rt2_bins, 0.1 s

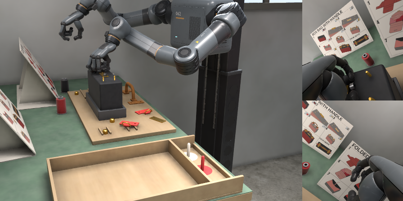R 586 -287 286, 0 0 -100, 97 -25 0, 9, tips 17 29 107, 25 64 109, 6 44 75, -13 40 67. L 547 -96 165, 0 -1 -100, -99 -14 0, 11, tips 18 -27 108, 26 -65 109, 6 -44 75, -13 -40 67. Base. Camera 1210 1171 519, -57 -76 -32, -80 59 1

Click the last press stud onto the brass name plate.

0 128 128 128 128 128 128 232 128 128 128 128 128 128 128 128 128 128 128 128 128 128 128 128 128 128 228 127 127 128 128 128 128 128 128 128 128 128 128 128 128 128
